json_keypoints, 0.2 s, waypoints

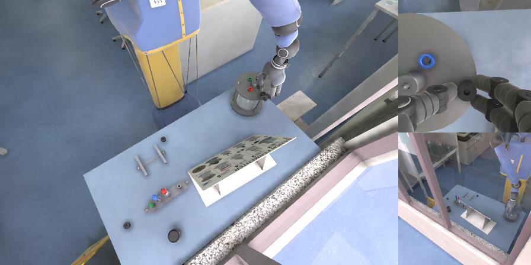R 673 204 196, -1 0 -100, 100 -7 -1, 19, tips 0 -21 177, 15 21 179, -15 19 179. Base. Camera 962 -373 922, -35 24 -90, 55 83 0
{"arm": {"points": [673.8, 203.5, 315.7, 653.6, 205.5, 195.9, 692.1, 202.6, 195.6], "thumb": [0.0, -21.1, 177.3], "index": [15.2, 20.8, 179.0], "middle": [-15.2, 19.4, 179.1]}, "base": [0.0, 0.0, 0.000]}

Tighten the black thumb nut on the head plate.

{"arm": {"points": [673.1, 204.8, 315.7, 661.7, 210.0, 195.8, 683.4, 200.5, 195.7], "thumb": [0.0, -14.1, 173.8], "index": [15.2, 15.0, 175.9], "middle": [-15.2, 12.6, 176.1]}}
